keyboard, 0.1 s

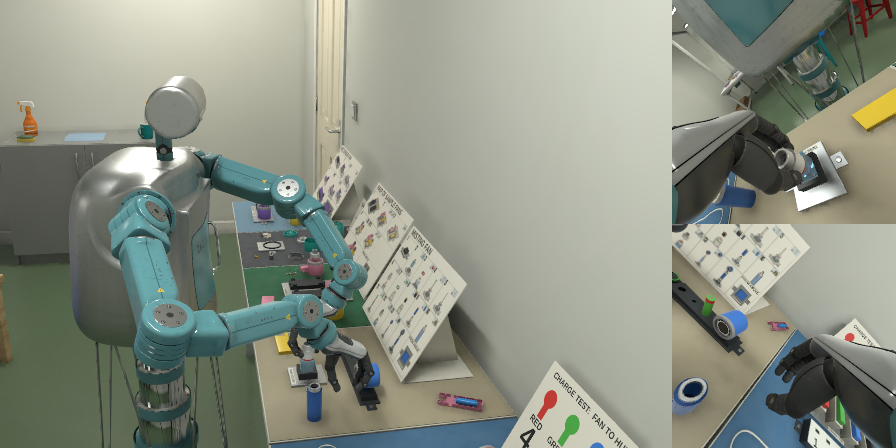R 39 787 1193, 0 100 0, 96 0 27, 28, tips 16 25 124, 24 68 125, 6 68 125. L -55 841 1426, -1 100 0, 92 1 39, 26, tips 15 -25 124, 24 -66 126, 7 -66 125. Base. Camera 920, 1 34 94, 100 -2 0

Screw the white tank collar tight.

L> x14 thumb -1 10 3 index 1 -5 1 middle 0 -5 2
